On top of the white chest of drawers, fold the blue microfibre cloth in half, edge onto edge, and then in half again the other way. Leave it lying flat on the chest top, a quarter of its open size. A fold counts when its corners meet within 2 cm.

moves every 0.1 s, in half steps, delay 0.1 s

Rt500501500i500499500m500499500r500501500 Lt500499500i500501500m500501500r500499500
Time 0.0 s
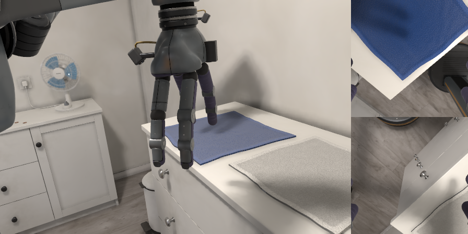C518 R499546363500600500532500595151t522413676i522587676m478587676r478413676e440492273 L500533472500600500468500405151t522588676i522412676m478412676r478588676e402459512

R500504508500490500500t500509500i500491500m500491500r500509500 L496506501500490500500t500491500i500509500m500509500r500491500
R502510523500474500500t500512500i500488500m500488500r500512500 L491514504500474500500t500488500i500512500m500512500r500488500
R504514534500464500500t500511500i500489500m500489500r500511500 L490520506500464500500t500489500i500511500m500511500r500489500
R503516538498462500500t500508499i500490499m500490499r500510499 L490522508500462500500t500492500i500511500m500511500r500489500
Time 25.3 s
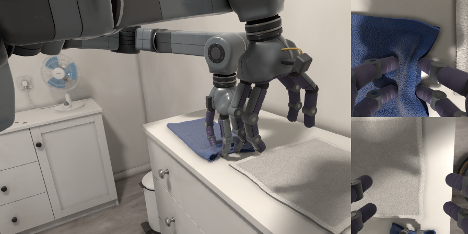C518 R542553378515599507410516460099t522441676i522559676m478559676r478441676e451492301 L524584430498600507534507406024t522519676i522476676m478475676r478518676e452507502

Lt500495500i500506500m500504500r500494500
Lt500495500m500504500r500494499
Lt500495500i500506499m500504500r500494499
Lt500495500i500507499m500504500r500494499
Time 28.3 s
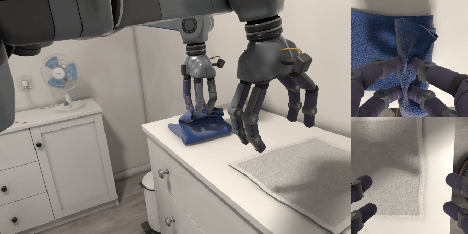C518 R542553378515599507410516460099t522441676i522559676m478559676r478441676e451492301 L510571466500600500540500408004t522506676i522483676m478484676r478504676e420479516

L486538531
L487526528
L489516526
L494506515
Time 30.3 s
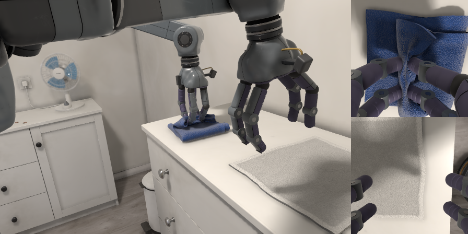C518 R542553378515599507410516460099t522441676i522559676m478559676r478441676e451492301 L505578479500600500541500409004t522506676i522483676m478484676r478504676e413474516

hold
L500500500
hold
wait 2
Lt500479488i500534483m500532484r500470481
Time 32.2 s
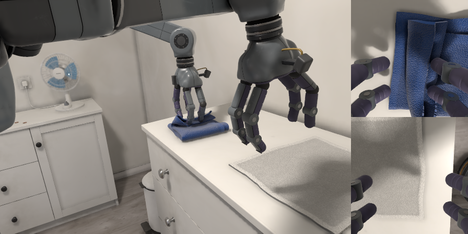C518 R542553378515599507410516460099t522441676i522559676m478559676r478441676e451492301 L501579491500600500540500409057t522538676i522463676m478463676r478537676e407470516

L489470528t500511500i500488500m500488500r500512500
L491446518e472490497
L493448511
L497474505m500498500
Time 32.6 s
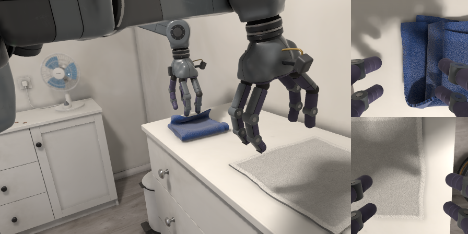C518 R542553378515599507410516460099t522441676i522559676m478559676r478441676e451492301 L499570496501600500541500409078t522549676i522451676m478451676r478549676e401467515

hold
hold
L500500500
hold
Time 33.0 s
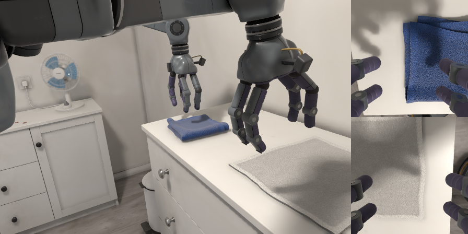C518 R542553378515599507410516460099t522441676i522559676m478559676r478441676e451492301 L499569496500600500541500409079t522549676i522451676m478451676r478549676e401467515

L503498497500492500500t500492500i500508500m500508500r500492500
L512500493501476502500t500488500i500512500m500512500r500488500
L518502492501466504500t500488500i500512500m500512500r500488500
L521502491501466502500t500489500i500512500m500512500r500488500
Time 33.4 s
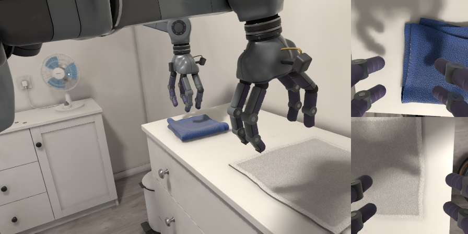C518 R542553378515599507410516460099t522441676i522559676m478559676r478441676e451492301 L501569495498600500554501416059t522539676i522461676m478460676r478540676e404468515

L521500489501466502500t500493498i500509498m500509498r500491498
L521498489501464502500t500497500i500503500m500503500r500497500
L521500489501464502500t500495499i500506499m500506499r500494499
L521500489501464502500t500488497i500516496m500515496r500484496
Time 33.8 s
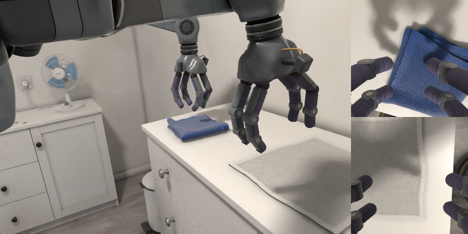C518 R542553378515599507410516460099t522441676i522559676m478559676r478441676e451492301 L506569493496600500575503434045t522532676i522468676m478468675r478532676e410470516

R500500500 L523502489501466502500t500498499i500504499m500504499r500495499
L523502491501466502500t500504501i500496501m500497501r500504501
L521502489501464504500
L521500489501464502500
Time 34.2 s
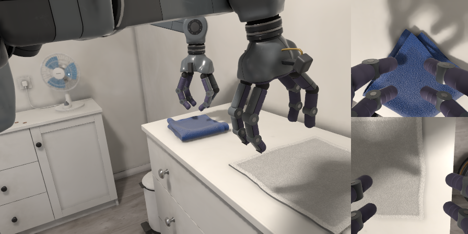C518 R542553378515599507410516460099t522441676i522559676m478559676r478441676e451492301 L511570491493600500590506457041t522531675i522470675m478471675r478529675e416473516

L521502489501466502500
L519504490501466502500
L519504490503464503500e520528501
L518502492503464503500e521524499
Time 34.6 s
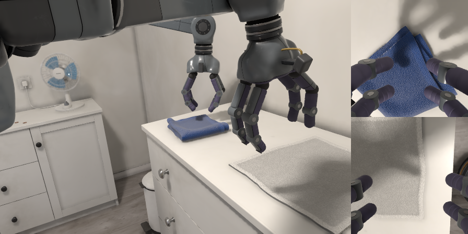C518 R542553378515599507410516460099t522441676i522559676m478559676r478441676e451492301 L515571489491600499598509483044t522532676i522469676m478469675r478532676e421478516

L517502492501466502500e521516497
L512504493501466502500e517516498
L512504493501466502500
L510506494501464502500
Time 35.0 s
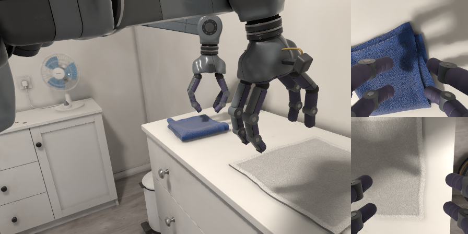C518 R542553378515599507410516460099t522441676i522559676m478559676r478441676e451492301 L518571487489599498599511509044t522532676i522469676m478469675r478532676e425482515

L507506496501464502500
L507506498501466502500
L504512499501472502500
L500526498500482502500
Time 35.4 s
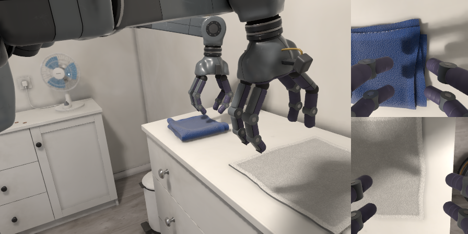C518 R542553378515599507410516460099t522441676i522559676m478559676r478441676e451492301 L520573487488599496593513534044t522532676i522469676m478469675r478532676e428484515

L500534500500490500500
L500536500
L498530500
L498522500
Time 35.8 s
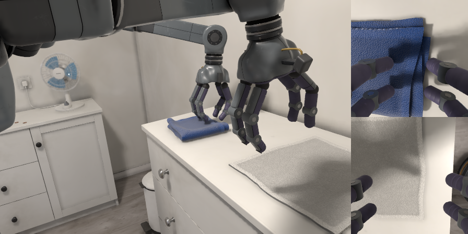C518 R542553378515599507410516460099t522441676i522559676m478559676r478441676e451492301 L520581487488599495591513538044t522532676i522468676m478469675r478532676e429485514

L500512500
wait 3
Lm500499501
L498500500t500499500i500502500m500502500r500497500
L495502497501500496500t500493499i500511498m500510498r500489498
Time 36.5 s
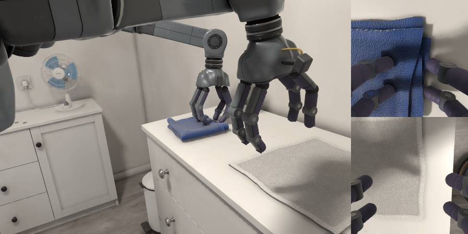C518 R542553378515599507410516460099t522441676i522559676m478559676r478441676e451492301 L520582487488599495591513538044t522532676i522468676m478469676r478532676e429486514

L493502496t500496500i500505500m500504500r500495500
L492500498t500499500i500502500r500499500
L496500499t500491497i500513496m500514496r500487496
L497500497t500481494i500526490m500527490r500473490
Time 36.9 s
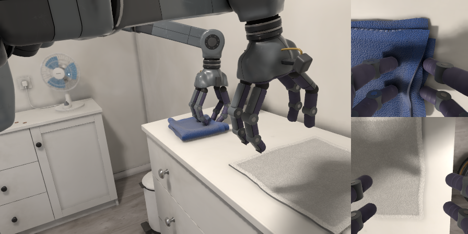C518 R542553378515599507410516460099t522441676i522559676m478559676r478441676e451492301 L519582486490599495592511538035t522528675i522474675m478474675r478526675e428484515

L495500497500500498500t500476490i500533485m500533485r500466485
L492498498t500481492i500526488m500526488r500474488
L492498498503500497500t500483494i500521491m500524490r500475489
L495498497503500495500t500484494m500522490r500476489
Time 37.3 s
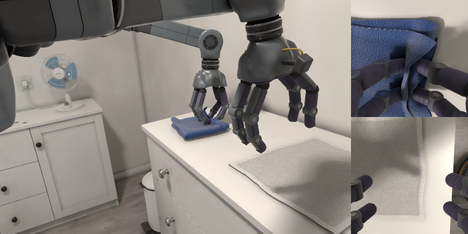C518 R542553378515599507410516460099t522441676i522559676m478559676r478441676e451492301 L517582486491599496592510539004t522515672i522492669m478489671r478512671e426482515

L495498497t500483493i500519492m500524489r500475488
L492498498501502496500t500482492i500522490m500525488r500473487
L493500496501502496500
L495498497501500496500t500481492
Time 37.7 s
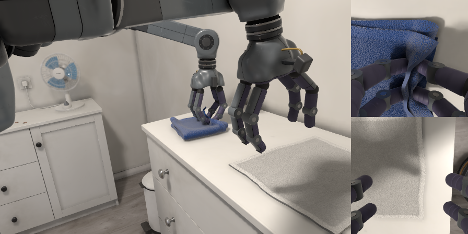C518 R542553378515599507410516460099t522441676i522559676m478559676r478441676e451492301 L516582485494600498592506538004t522515673i522492670m478489672r478513673e424480515

L494498499501500496500i500522489m500526487r500472486
L492500498501500496500t500480491i500523489r500471485
L495500497m500527487
L497500497t500480490m500527486
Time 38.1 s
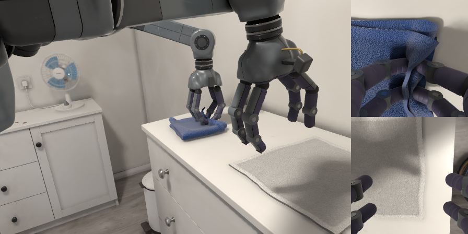C518 R542553378515599507410516460099t522441676i522559676m478559676r478441676e451492301 L515582485497600499592503538004t522514674i522492671m478489672r478512673e422478515

L496500499t500479490i500524488r500470485
Lm500527486
L498498500
L500494500502500499500m500528486r500470484
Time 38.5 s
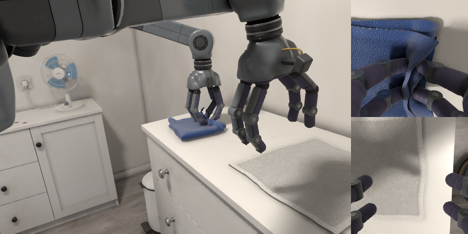C518 R542553378515599507410516460099t522441676i522559676m478559676r478441676e451492301 L515582485497600498592503538004t522514674i522492671m478489673r478512674e422478515

L500490500503500497500
L500488500501500494500m500528485
L499490498i500525488
Lm500528485
